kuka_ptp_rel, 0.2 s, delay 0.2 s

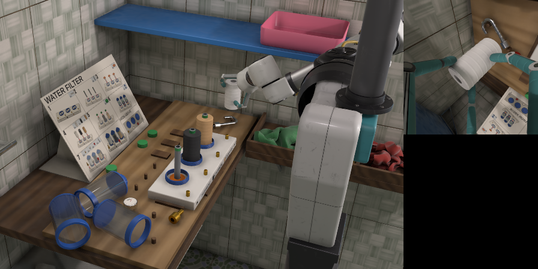R joints 78 107 -116 115 5 -52 -9, 401 -767 988, 48 -66 -58, 53 74 -41, 66, tips 0 -35 200, 39 23 199, -31 21 201. Torso joints 429. Base. Camera -22 755 1702, 29 -82 -50, -93 -36 5

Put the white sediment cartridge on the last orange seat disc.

PTP_REL {A1 0.04, A2 3.36, A3 0.04, A4 4.25, A5 -2.48, A6 4.94, A7 -3.96}
GRIP(50.8)
